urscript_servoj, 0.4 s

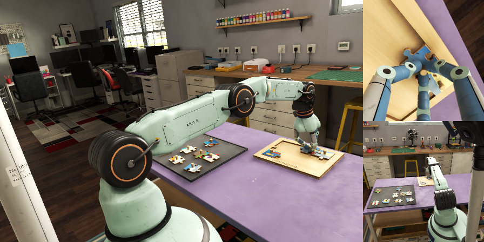R joints 101 80 27 6 62 62, -186 -756 854, -9 -21 -97, -96 -26 14, 9, tips 0 -12 146, 10 7 146, -11 6 147. Torso joints 270. Base. Camera -530 262 1379, 69 -64 -34, -71 -69 -13
servoj([1.7578, 1.3969, 0.4649, 0.0997, 1.0880, 1.0861])
rq_move(239)
set_thumb([0.000, -0.012, 0.146])
set_index([0.010, 0.007, 0.146])
set_middle([-0.011, 0.006, 0.147])
set_torso([0.270])
set_base([0.000, 0.000, 0.0000])

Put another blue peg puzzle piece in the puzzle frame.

servoj([1.7575, 1.3760, 0.5074, 0.1009, 1.0660, 1.0838])
rq_move(245)
set_thumb([0.000, -0.012, 0.145])
set_middle([-0.007, 0.004, 0.145])
set_base([0.000, 0.000, -0.0001])
